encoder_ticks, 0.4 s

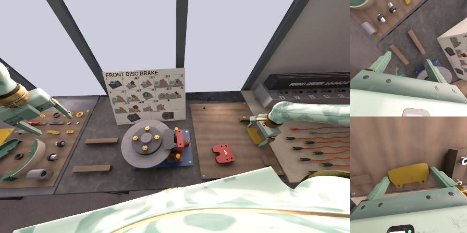R joints 81 82 -120 95 99 -55 -55, 315 -514 17, -1 1 -100, 100 -9 -1, 110. L joints 88 69 -83 107 125 -113 107, 430 367 246, 0 0 -100, 53 -85 0, 89. Torso joints 402. Base. Head -12 54. Camera 116 -15 601, 57 -12 -81, -21 -98 0
2965,2985,685,3131,3169,1421,1424,110,3051,2832,1109,3269,3475,763,3265,89,402,0,0,2048,1912,2663

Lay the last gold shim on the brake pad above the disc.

2965,2988,686,3135,3164,1423,1427,99,3050,2832,1109,3268,3475,763,3265,89,402,0,0,2048,1913,2663
